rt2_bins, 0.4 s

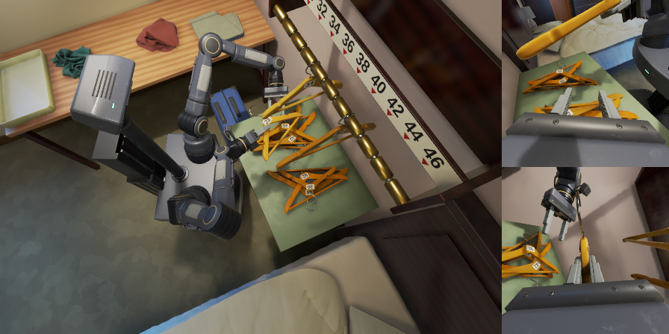R 401 147 1065, 74 66 -14, 32 -15 94, 14. L 454 283 962, 5 -89 -46, -98 4 -20, 50. Base. Camera 391 -331 1966, -5 32 -95, 100 3 -4

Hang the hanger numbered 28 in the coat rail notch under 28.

0 121 159 164 171 160 111 255 135 138 111 131 140 184 139 128 128 128
